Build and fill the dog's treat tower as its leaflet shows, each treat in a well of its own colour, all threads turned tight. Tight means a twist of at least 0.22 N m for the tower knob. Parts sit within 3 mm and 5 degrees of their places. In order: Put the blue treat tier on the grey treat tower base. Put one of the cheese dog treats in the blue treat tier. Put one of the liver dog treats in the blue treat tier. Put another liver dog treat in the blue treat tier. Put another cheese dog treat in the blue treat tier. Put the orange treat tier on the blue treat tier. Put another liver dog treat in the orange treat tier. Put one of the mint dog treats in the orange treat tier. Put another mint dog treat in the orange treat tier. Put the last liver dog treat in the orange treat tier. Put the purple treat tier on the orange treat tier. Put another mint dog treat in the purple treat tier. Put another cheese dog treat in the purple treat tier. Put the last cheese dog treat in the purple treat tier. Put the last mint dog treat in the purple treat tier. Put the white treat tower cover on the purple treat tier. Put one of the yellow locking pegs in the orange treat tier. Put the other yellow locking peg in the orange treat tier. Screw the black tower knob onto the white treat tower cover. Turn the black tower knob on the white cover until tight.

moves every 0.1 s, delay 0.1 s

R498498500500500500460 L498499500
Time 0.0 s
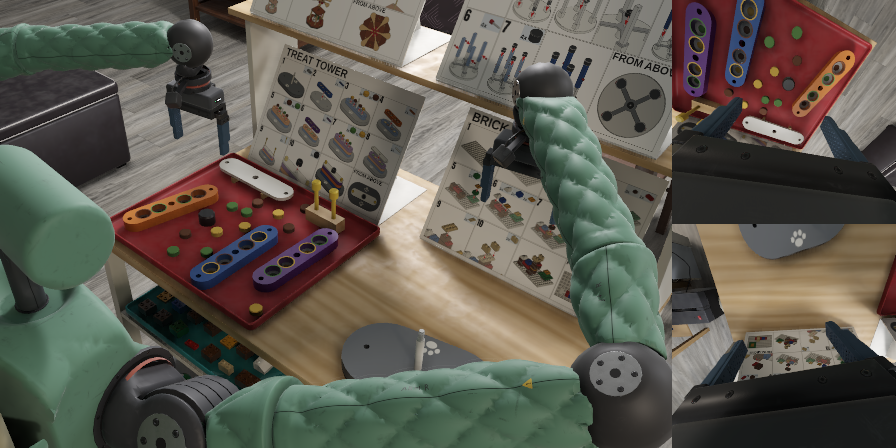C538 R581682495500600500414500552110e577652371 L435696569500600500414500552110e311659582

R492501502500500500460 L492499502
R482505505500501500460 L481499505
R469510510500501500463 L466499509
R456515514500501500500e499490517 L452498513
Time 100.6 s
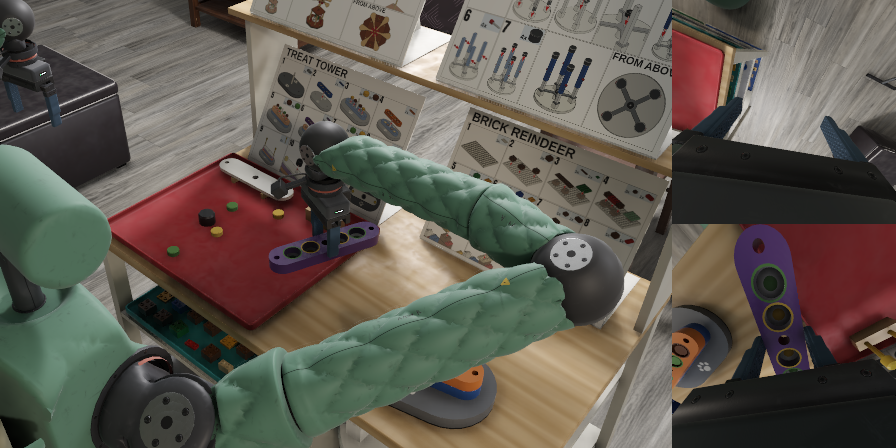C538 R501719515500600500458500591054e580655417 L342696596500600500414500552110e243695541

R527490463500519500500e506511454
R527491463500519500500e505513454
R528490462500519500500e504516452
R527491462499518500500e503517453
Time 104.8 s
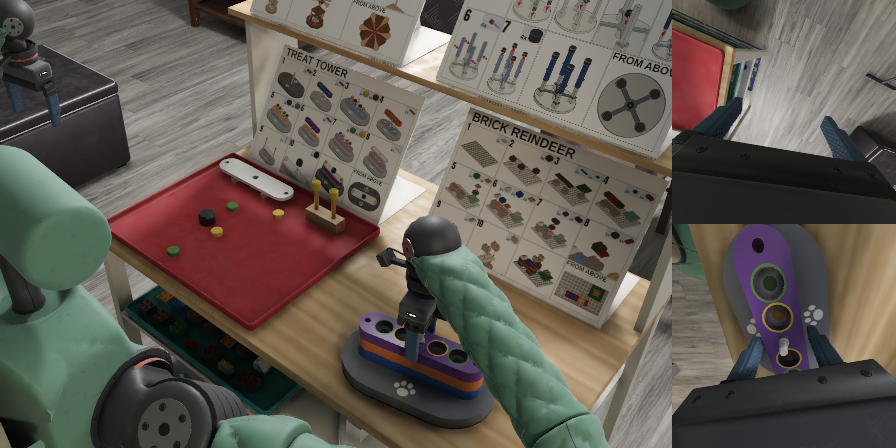C538 R540728462500600500549500587063e579694344 L343696596500600500414500552110e243695541

R476476516
R463481524
R457490528
R454497530e507457555
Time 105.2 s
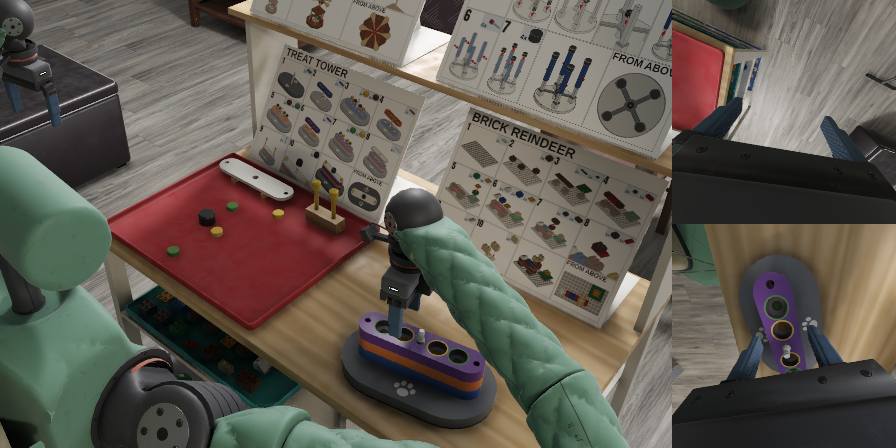C538 R531719468500600500549500587063e582682354 L343696595500600500414500552110e243695541

R453502531e504457559
R452505531500500500471e501458564
R454507530e498465566
R454508531e495468568
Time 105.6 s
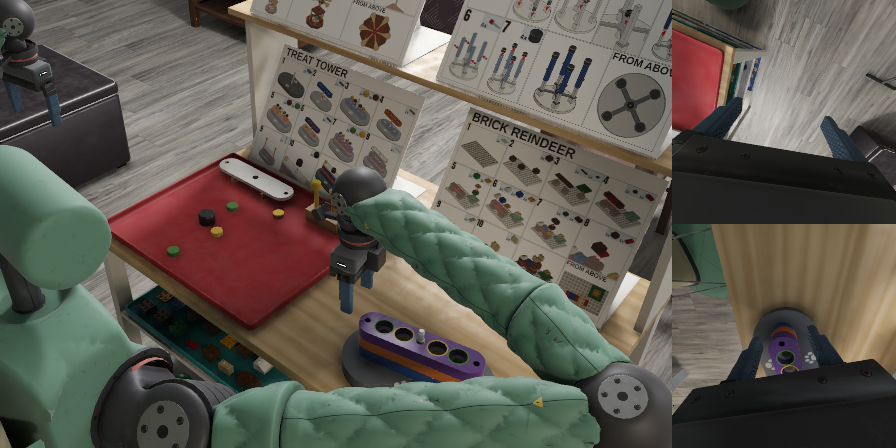C538 R511719482501600499549500587063e583664379 L343696596500600500414500552110e243695541

R453509531e492470569
R453509531e489474569
R453508531e484477571
R454508531e481480569
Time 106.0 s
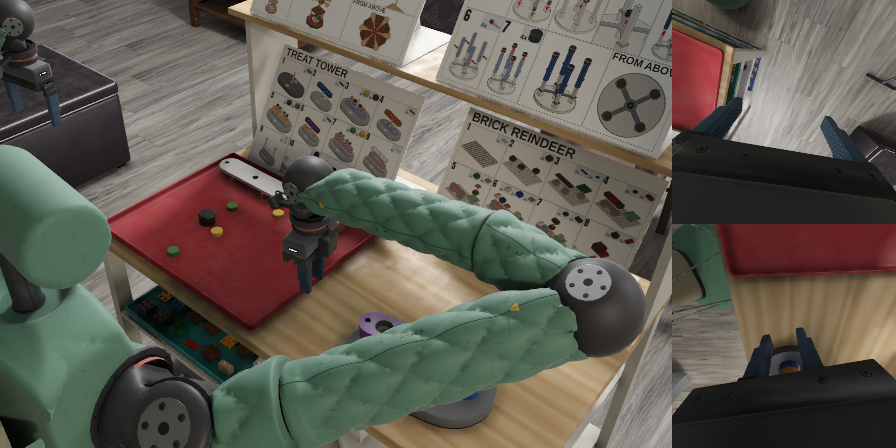C538 R491723495501600499549500587034e579650408 L342696596500600500414500552110e243695541

R453509531501500501500e477483570
R453508531e475487568
R453508531e472489566
R454508531e468492565
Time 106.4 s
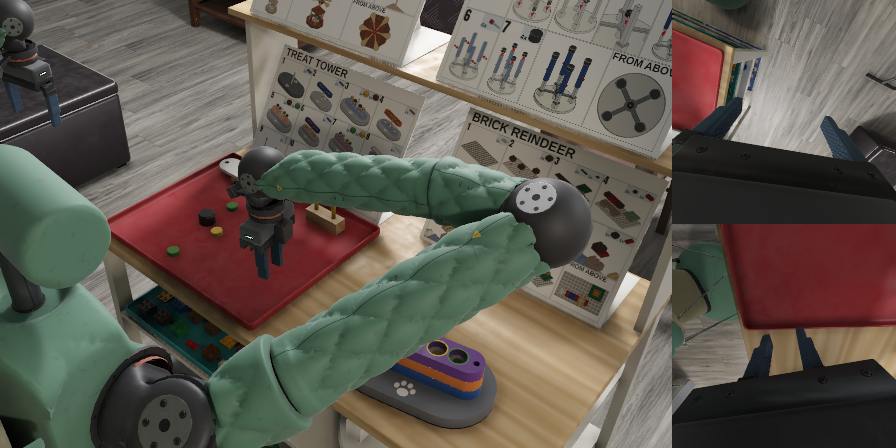C538 R471727508501600499549500587034e569642436 L342696596500600500414500552110e243695541

R454508531e467495562
R454508531e465498560
R453509532e462500558
R454508531e461502554
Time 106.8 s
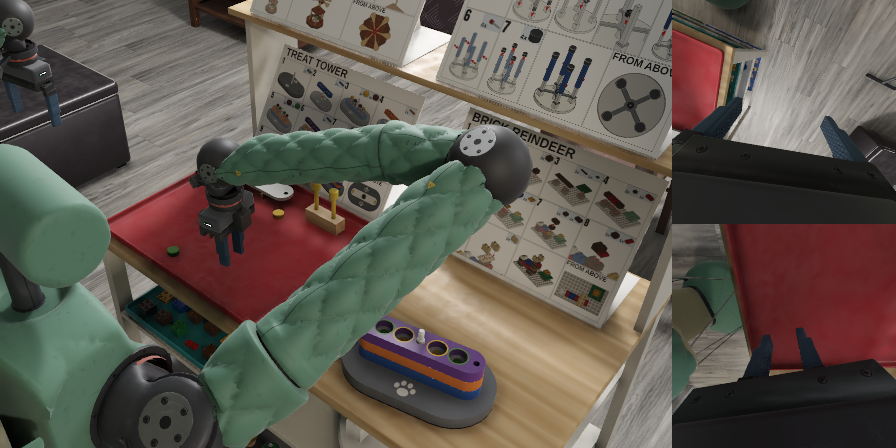C538 R451731522501600499549500587034e554638462 L342696596500600500414500552110e243695541

R453508531e459505553
R455508531e459506549
R457508529e460508544
R461506525e464509538
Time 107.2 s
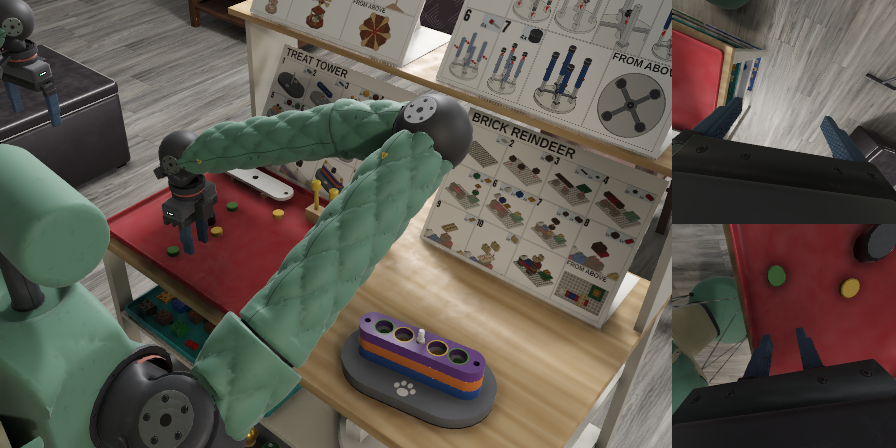C538 R431735535501600499549500587034e538638482 L342696596500600500414500552110e243695542

R472504519e473508528
R484501511
hold
hold
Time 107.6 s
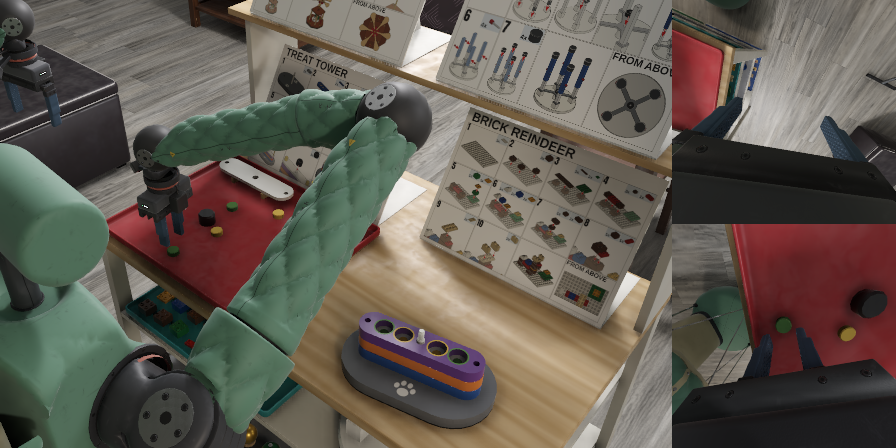C538 R419738544501600499549500587034e526639493 L342696596500600500414500552110e243695542

hold
R500499499
R500504499
R501512499
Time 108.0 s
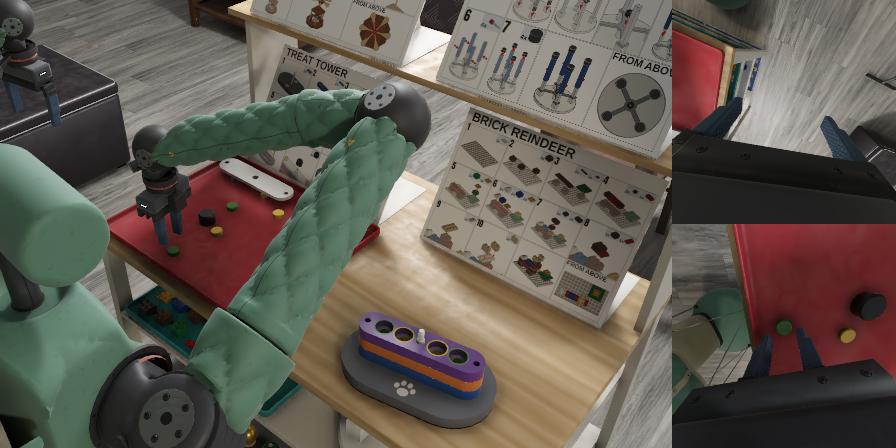C538 R418738544500600500549500587034e526639493 L342696596500600500414500552110e243695542

R501517499
R501516499
R500511499
R500505498
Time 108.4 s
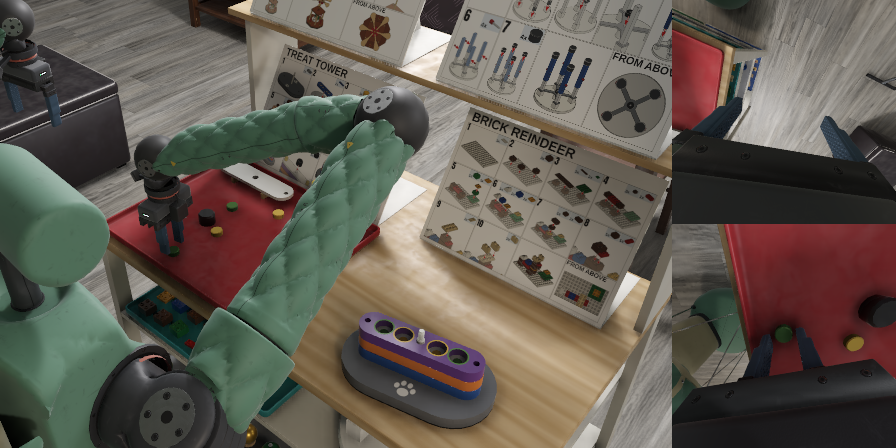C538 R419744544500600500549500587034e526642496 L342696596500600500414500552110e243695542

hold
hold
R500498499500500500485
hold
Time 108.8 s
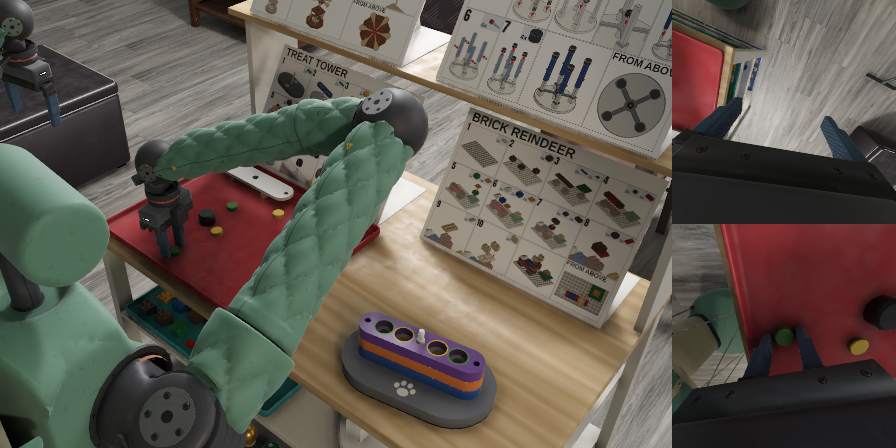C538 R419746544500600500549500587034e526643496 L342696596500600500414500552110e243695542

hold
R501499499
hold
hold
hold
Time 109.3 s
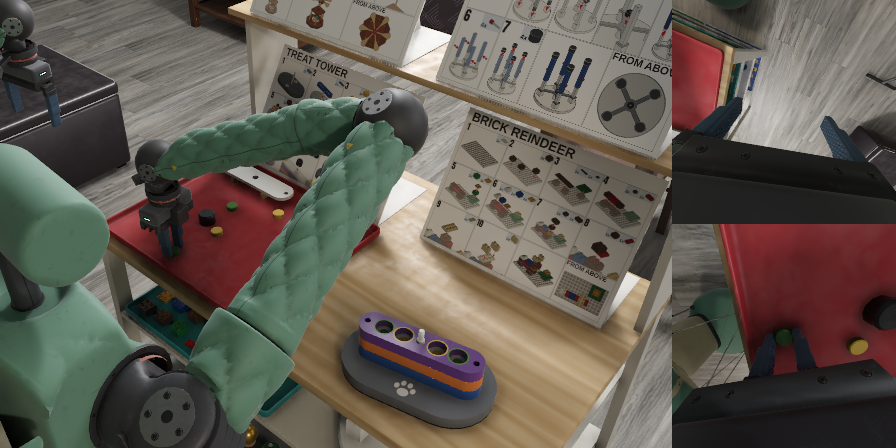C538 R419746544500600500549500587025e526643496 L342696596500600500414500552110e243695542

hold
R501492498
R504486496
R514484489
R526484481e522494478
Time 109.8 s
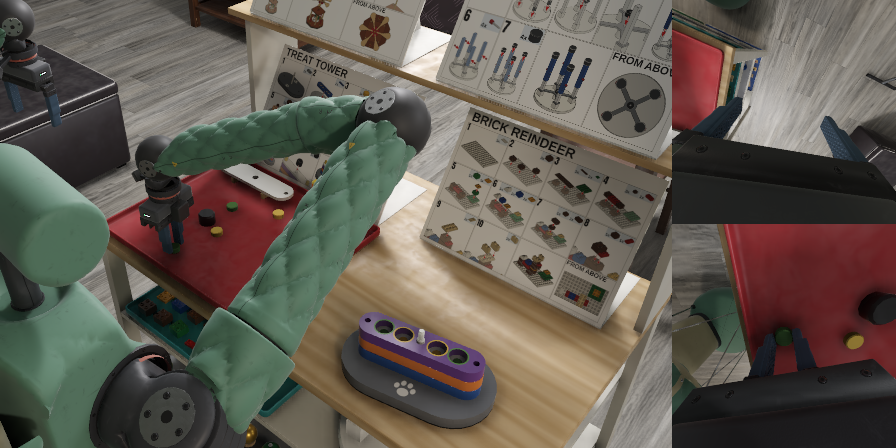C538 R420742543500600500549500587025e526642495 L342696596500600500414500552110e243695542

R537484474e531493469
R543484470e537496463
R545486469e538499460
R547487468e540501455
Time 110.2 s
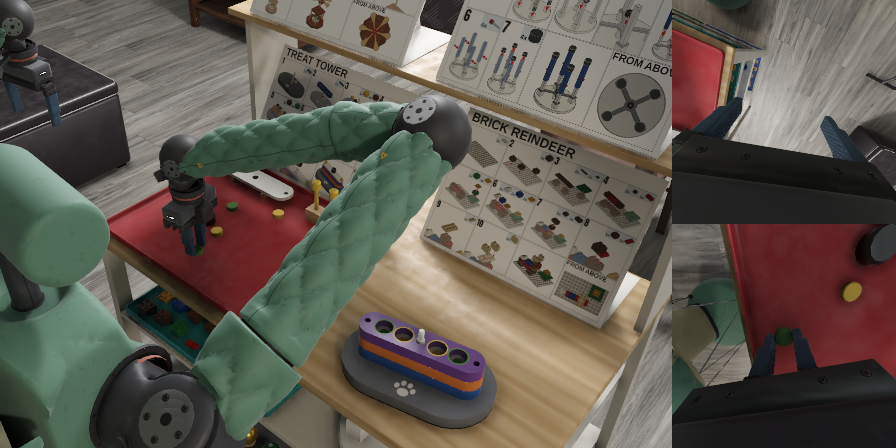C538 R436736533500600500549500587025e540638481 L343696595500600500414500552110e243695542

R546487468e537502454
R546487468e535503452
R547487467e535506448
R547487467e533509446
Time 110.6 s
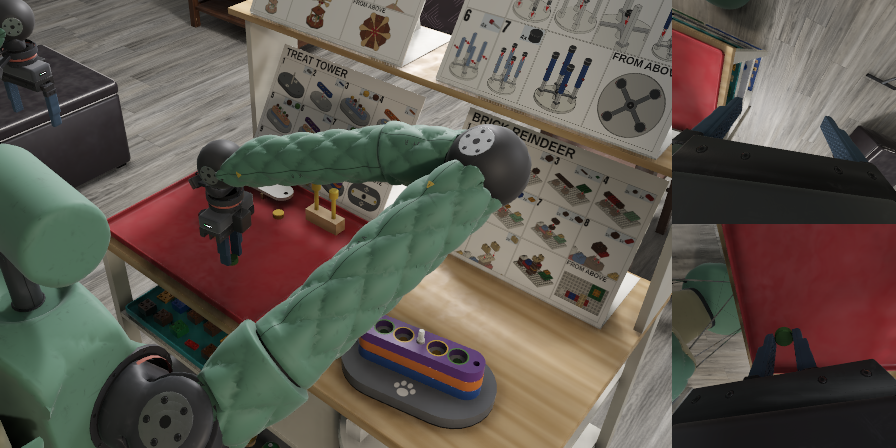C538 R456731520500600500549500587025e556638459 L342696596500600500414500552110e243695541

R547487468e531511443
R547488468e529513441
R546488468e525515441
R547487468e524518438
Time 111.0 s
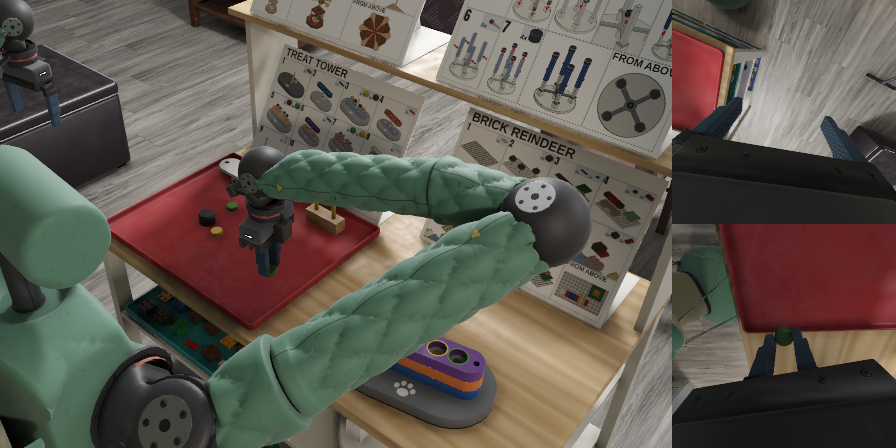C538 R475726506500600500549500587025e570642433 L343696596500600500414500552110e243695541

R547487467e521521437
R547487468e517523438
R547488468e514525437
R547488468e510528439
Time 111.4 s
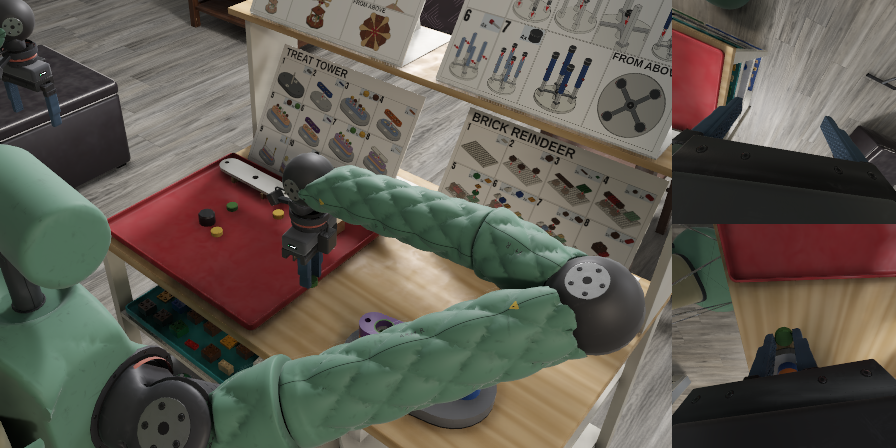C538 R495721493500600500549500587025e580651404 L343696595500600500414500552110e243695541

R547487468e507530440
R547488468e504532443
R548488468e501533444
R548488467e498534447
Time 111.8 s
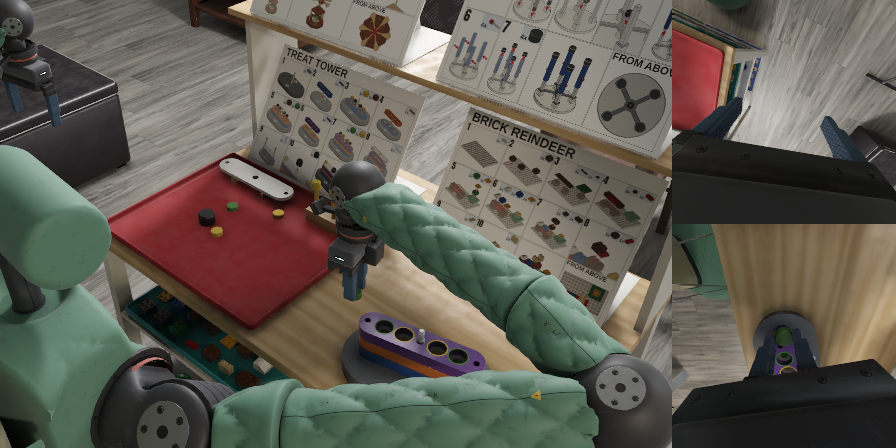C538 R515717480500600500549500587025e583664377 L342696596500600500414500552110e243695541

R547488467e496535451
R548490468e494535455
R548493468
R548497468
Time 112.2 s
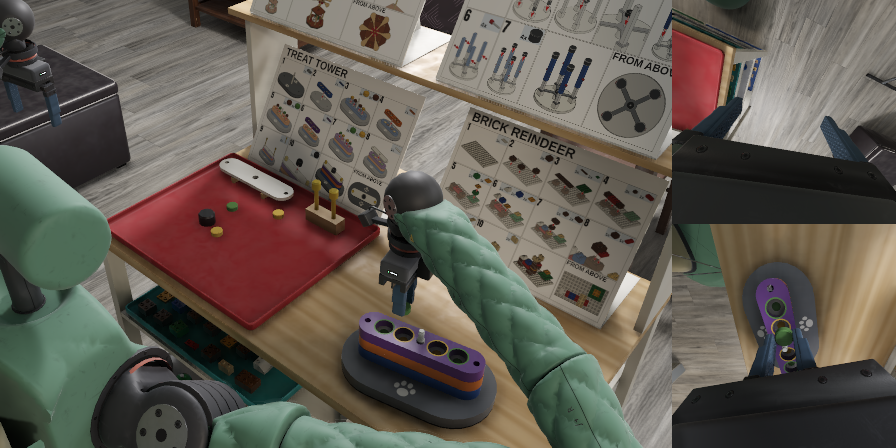C538 R535713467500600500549500587025e581680354 L342696595500600500414500552110e243695541

R546504469
R541510472
R529515480
R515516490
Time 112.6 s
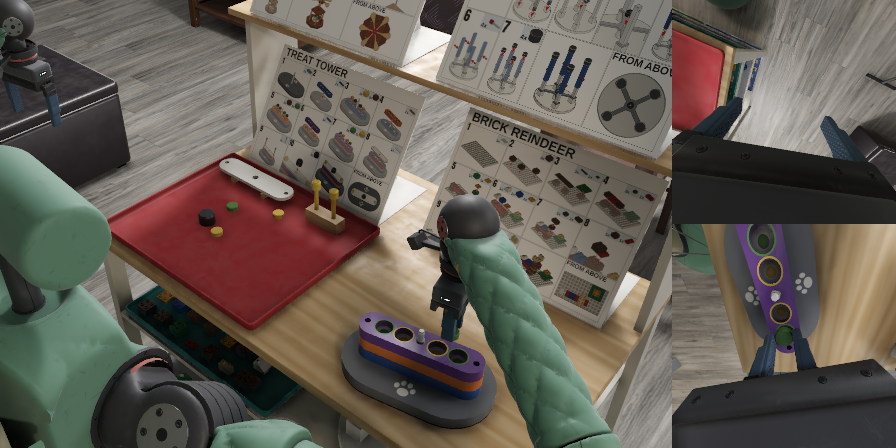C538 R553715455500600500549500587025e576696338 L343696595500600500414500552110e243695541

R505510497
hold
hold
hold
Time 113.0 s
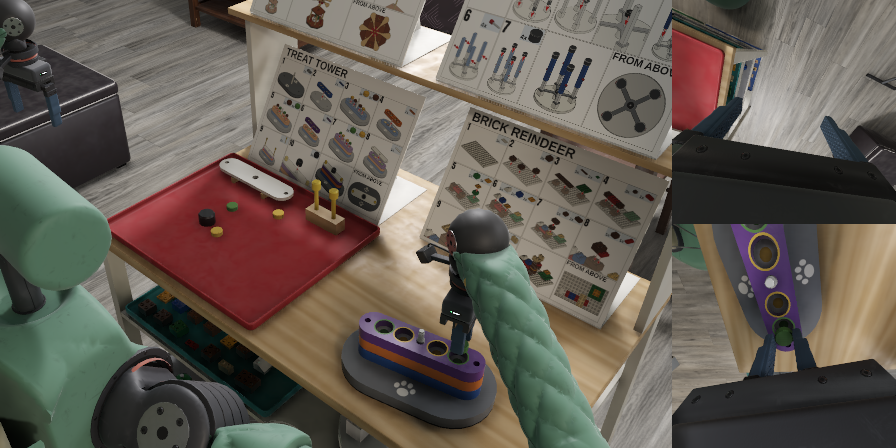C538 R555719453500600500549500587025e575701335 L343696596500600500414500552110e243695541

R499506499
R499513500
R499515500
R499513499500500500510
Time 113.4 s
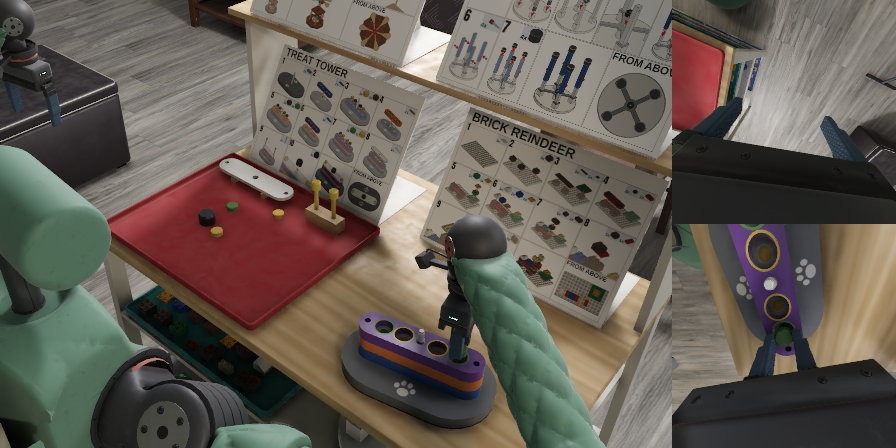C538 R555723454500600499549500587025e575701334 L343696595500600500414500552110e243695541

R500507499
R500502499
hold
R500497499
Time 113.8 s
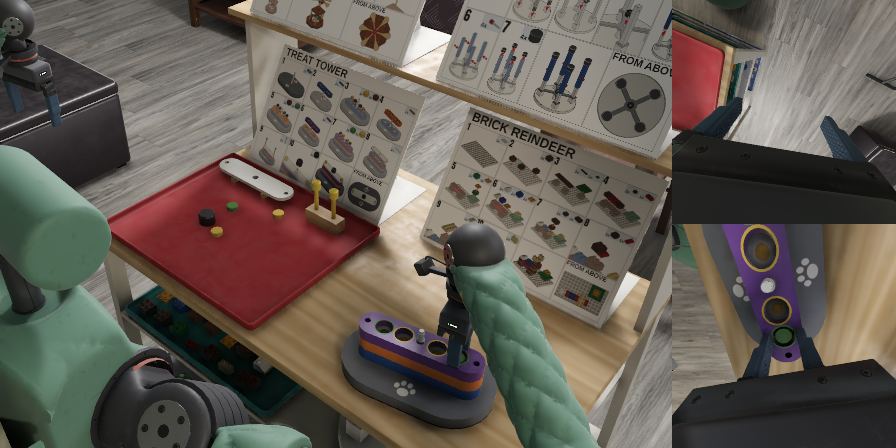C538 R555726454500600499549500587035e574702333 L343696595500600500414500552110e243695541

R499488499
R498478502
R492472511
R484472522
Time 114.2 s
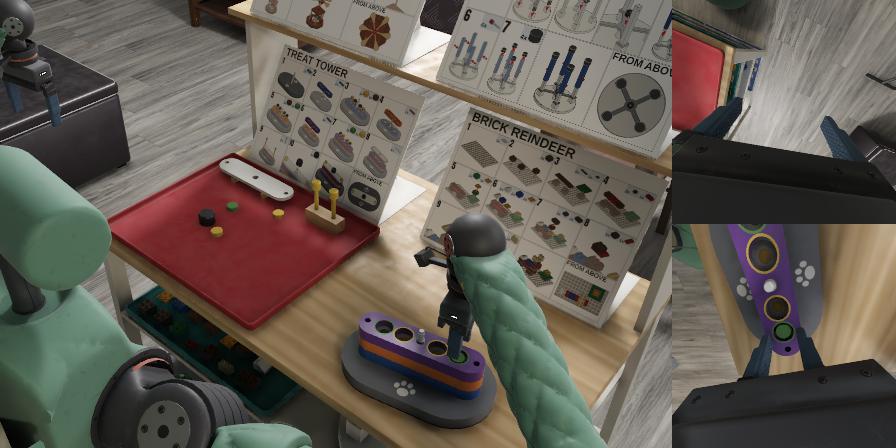C538 R554720455500600500549500587035e575701335 L343696595500600500414500552110e243695541

R476481534e515460539
R472493542e514455545
R470500545e513456549
R470506544e511462550
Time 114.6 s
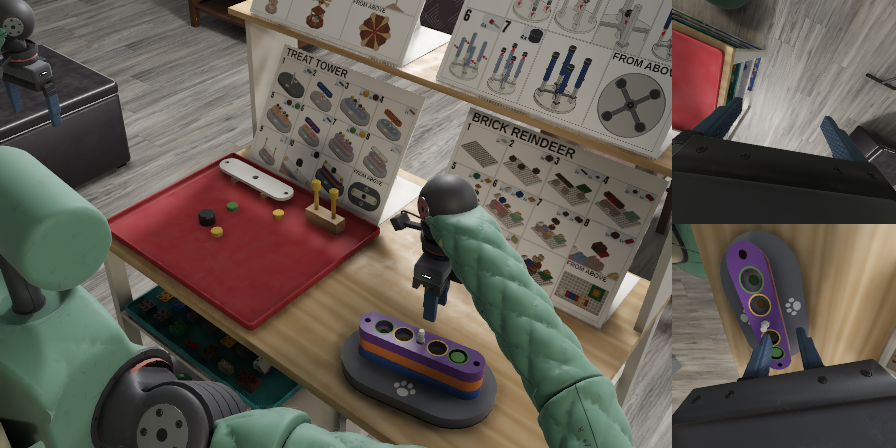C538 R544714470501600499549501587035e580685350 L343696596499600500414500552110e243695541

R469508544e508463556
R470508544e506467556
R469508545e504469559
R470508544e501473560
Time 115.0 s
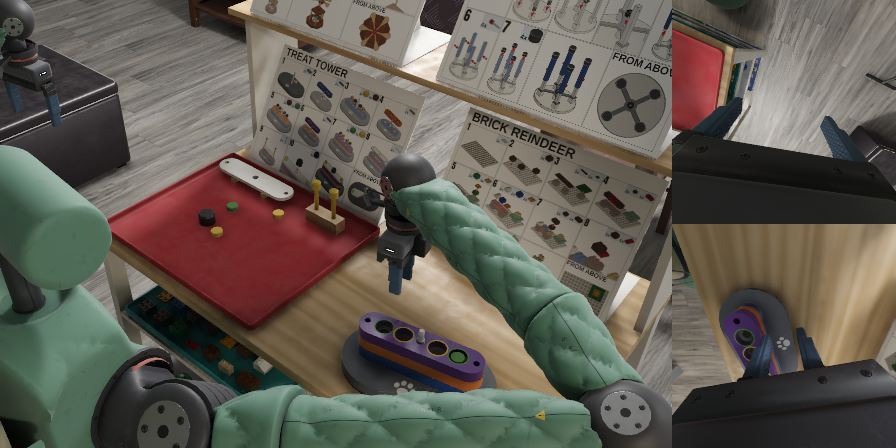C538 R531718489501600499549501587035e584669372 L343696596500600500414500552110e243695541

R471507544e499476560
R470508544e497480561
R470508544e493481562
R470508544e491484562
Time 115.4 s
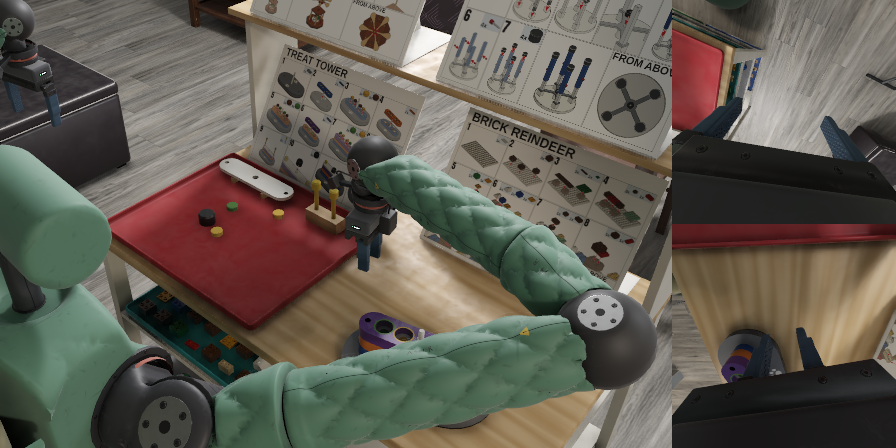C538 R518721508501600499549501587035e583658398 L342696596500600500414500552110e243695541

R471508544e489487561
R471508544e487490560
R470508545e484492561
R470508545e482495560
